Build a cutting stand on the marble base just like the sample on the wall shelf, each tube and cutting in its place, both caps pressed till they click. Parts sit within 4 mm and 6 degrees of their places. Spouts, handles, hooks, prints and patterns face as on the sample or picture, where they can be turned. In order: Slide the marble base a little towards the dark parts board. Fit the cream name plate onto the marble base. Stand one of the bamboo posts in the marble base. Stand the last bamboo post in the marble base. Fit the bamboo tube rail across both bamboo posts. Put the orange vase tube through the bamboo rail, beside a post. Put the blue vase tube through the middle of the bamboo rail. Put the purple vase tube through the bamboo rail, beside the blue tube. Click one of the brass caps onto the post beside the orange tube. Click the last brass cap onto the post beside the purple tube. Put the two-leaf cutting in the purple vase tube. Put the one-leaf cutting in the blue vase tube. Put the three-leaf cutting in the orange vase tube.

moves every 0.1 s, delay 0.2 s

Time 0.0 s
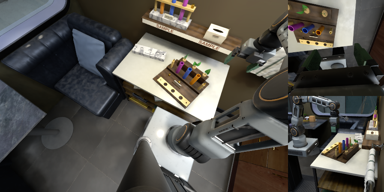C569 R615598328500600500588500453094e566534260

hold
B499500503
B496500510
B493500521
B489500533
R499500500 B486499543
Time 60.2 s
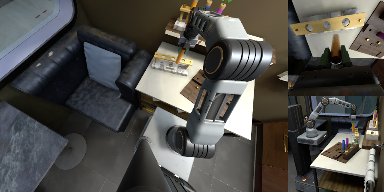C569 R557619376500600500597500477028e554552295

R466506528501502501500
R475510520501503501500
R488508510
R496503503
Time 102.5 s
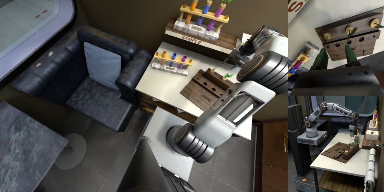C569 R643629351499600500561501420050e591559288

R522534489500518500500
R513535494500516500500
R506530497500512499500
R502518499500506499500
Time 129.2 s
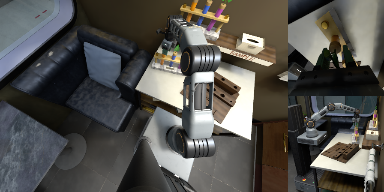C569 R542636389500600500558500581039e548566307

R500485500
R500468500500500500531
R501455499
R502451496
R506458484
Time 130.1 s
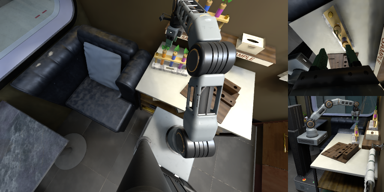C568 R545610381500600500558500581062e550552295

hold
hold
R500501500
hold
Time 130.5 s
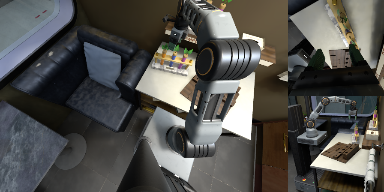C569 R547609375500600500558500581070e551549291

hold
hold
hold
hold
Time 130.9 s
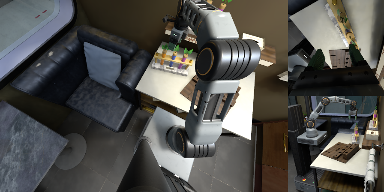C569 R547610375500600500558500581070e551549291

hold
hold
hold
hold
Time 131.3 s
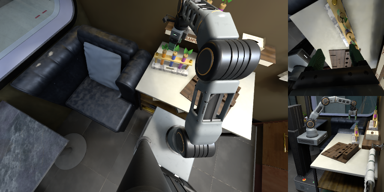C569 R547610375500600500558500581070e551549291

done
